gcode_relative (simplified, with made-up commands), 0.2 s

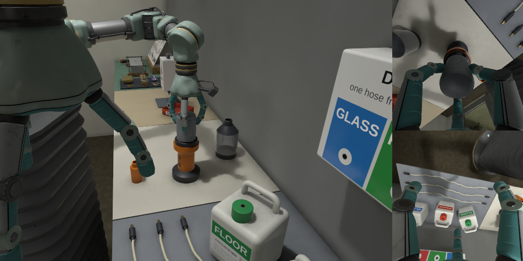R 405 -328 360, 0 0 -100, 0 100 0, 142, tips 0 -82 147, 71 41 147, -71 41 147. L 471 196 194, 0 0 -100, 0 -100 0, 52, tips 0 32 146, 30 -18 146, -30 -17 146. Base. Camera 546 -530 526, -5 90 -44, 100 7 2

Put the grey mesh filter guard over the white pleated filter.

T2 G91 G1 X-0.4 Y0.4 Z-2.8 A0.0 B0.0 C0.0 S36.9
